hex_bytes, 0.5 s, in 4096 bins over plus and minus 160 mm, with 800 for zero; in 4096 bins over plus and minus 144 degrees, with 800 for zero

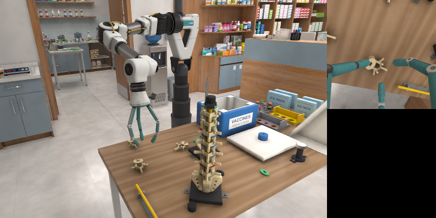R -91 449 803, 7 98 -20, 33 -21 -92, 57, tips 0 -35 200, 30 17 200, -30 17 199. Base. Camera 566, -1 36 93, 100 3 0

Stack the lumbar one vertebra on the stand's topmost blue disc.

72E781A277F5806808ACD800800800800800800800800800800800800
